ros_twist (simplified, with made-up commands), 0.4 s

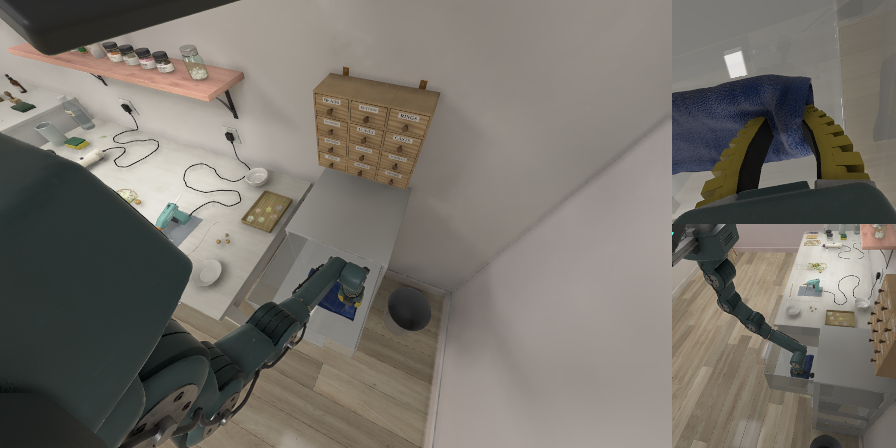R 114 336 685, 0 0 -100, 100 2 0, 29. Base. Head 113 54. Camera 171 67 1572, -23 53 -81, 92 40 0

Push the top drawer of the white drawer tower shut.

twist: {linear: {x: -0.001, y: -0.001, z: 0.069}, angular: {x: 0.00, y: 0.00, z: 0.00}}
gripper: {position: 0.031}
cmd_vel: {linear: {x: 0.000, y: 0.000}, angular: {z: 0.000}}
head: {pan: 0.00, tilt: 0.00}
